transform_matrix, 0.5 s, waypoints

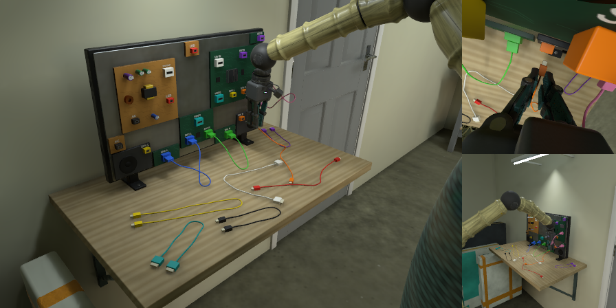R 913 -210 123, 11 1 -99, 10 -99 0, 12. Camera 14 575 589, 71 -54 -45, -60 -80 1
matrix: 0.988 0.103 0.112 0.913 0.102 -0.995 0.014 -0.210 0.112 -0.002 -0.994 0.123; gripper: 0.012

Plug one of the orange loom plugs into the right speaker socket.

matrix: 0.990 0.096 0.108 0.923 0.095 -0.995 0.007 -0.204 0.108 0.004 -0.994 0.131; gripper: 0.000
